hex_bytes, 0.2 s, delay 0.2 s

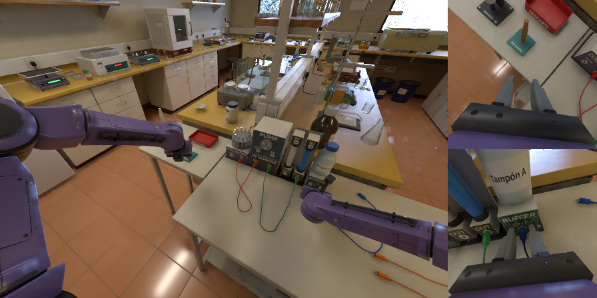R 384 577 436, 46 50 74, 85 -1 -53, 28. L -174 487 532, -2 88 48, 100 0 5, 36. Base. Camera 1422, 0 64 77, 100 0 0

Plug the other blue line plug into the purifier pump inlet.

8158096C28008008009158008008008008008009CE800800800
